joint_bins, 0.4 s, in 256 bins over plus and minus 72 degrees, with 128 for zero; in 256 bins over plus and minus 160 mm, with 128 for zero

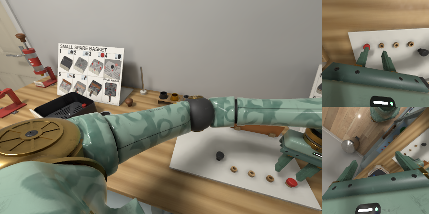R joints 143 50 -86 112 -106 146 -167, 347 -222 349, 0 0 -100, 0 100 0, 110. L joints 86 2 -67 68 119 -134 129, 547 -4 74, -2 0 -100, -32 95 1, 38. Torso joints 281. Base. Head 52 37. Camera 144 67 449, 49 62 -61, 78 -62 0

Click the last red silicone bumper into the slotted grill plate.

128 128 128 128 128 128 128 255 129 118 130 110 119 133 117 89 128 128 128 128 128 128
